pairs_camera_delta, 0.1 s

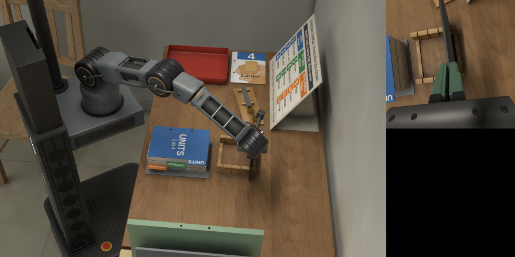R 200 56 1758, 9 6 99, 99 8 -10, 3. Base. Camera 1464, 0 -69 -73

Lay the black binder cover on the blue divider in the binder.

position x=+0 y=-4 z=-4 rotation rx=-0.1 ry=+0.1 rz=-0.1 grip=-2 | base forward=+0 left=+0 turn_left=+0.0
